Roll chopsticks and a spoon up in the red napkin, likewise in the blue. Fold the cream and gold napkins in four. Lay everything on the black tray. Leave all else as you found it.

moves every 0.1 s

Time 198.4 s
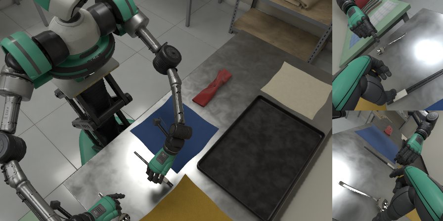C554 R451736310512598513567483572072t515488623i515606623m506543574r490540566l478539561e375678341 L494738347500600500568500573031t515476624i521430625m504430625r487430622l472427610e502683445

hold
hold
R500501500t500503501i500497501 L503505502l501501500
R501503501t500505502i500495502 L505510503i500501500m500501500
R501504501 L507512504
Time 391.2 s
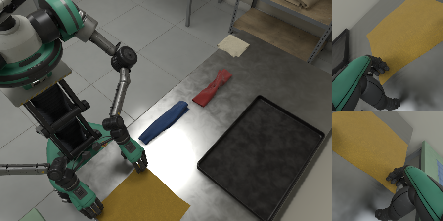C554 R429754322497600503574505433072t515503624i521591625m504590625r488591622l473593608e327691336 L466755362496600503426495568072t515497624i521410625m504410625r488409622l473410609e453700463

R515502497500501500500 L516503496 B487490502
R515502496m499502501 L515503497500500500500 B487490502
R515502496 L516503497e504494497 B486490501
R515502497 L516503497 B487490501
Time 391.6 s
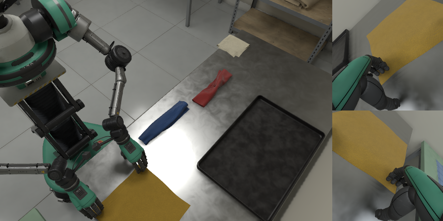C554 R429754322497600503574504433073t515503624i521591625m504591625r488591622l473593608e327692338 L466755362497600503426496568072t515497624i521410625m504409625r488409622l473410609e447698462

R514502497501501501500m500502501 L515503497 B488491502
R514503497 L515503497m501499500 B488491502
R514503497 L515503497 B488492501
R512503497 L513503498501501501500 B489492501
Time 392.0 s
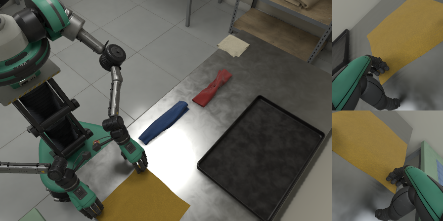C554 R429754322497600503574504432073t515503624i521591625m504591625r488591622l473593608e327692340 L467755362497600503426496567072t515497624i521410625m504409625r488409622l473410609e441696462

R511503498 L511503498 B490493501
R510503498 L510503497m500499501 B491494501
R509503498 L509503497 B492494501
R508503498 L508503499m500500501 B494495501
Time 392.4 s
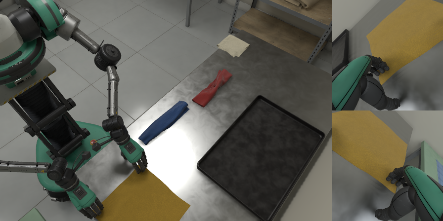C554 R429754322497600503574504433073t515503624i521591625m504591625r488591622l473593608e328692342 L466755362497600503427496568073t515497624i521410625m504408625r488409622l473410609e436695461

R506503498 L507503499 B495496501
R505503498m501501500 L506503499 B496497500
R504503500 L504503500 B497498500
R502503500 L502503500 B498499500
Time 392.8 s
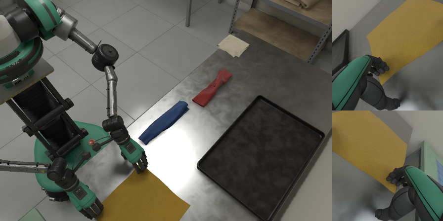C554 R429754322497600503574504433073t515503624i521591625m504591625r488591622l473593608e328692343 L467755362497600503426496568072t515497624i521410625m504409625r488409622l473410609e433695460

Rm500501501
hold
Rm500500501
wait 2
R501502500 L501502500
L500503500
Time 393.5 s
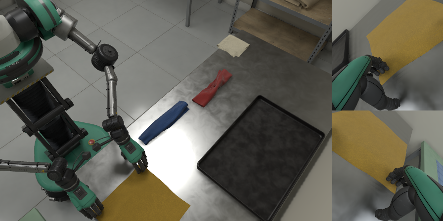C554 R429754322497600503574504433073t515503624i521591625m504591626r488591622l473593608e328692343 L467755362497600503426496568072t515497624i521410625m504409625r488409622l473410609e433695460

R499503501 L499503501m499499500
R496503504 L496503504
R492503507 L492503507
R488503510501501501500 L489503511
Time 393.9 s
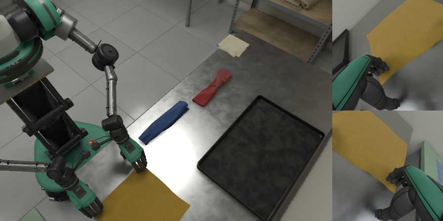C554 R428754323497600503574504433073t515503624i521591625m504592626r488591622l473593608e326692343 L465755363497600503426496568073t515497624i521410625m503408625r488409622l473410609e433695462

R485503513m500499500 L486503514m500501501
R483503515 L484502516
R481503517m500498500 L482502518
R479503518 L481503519m500502500
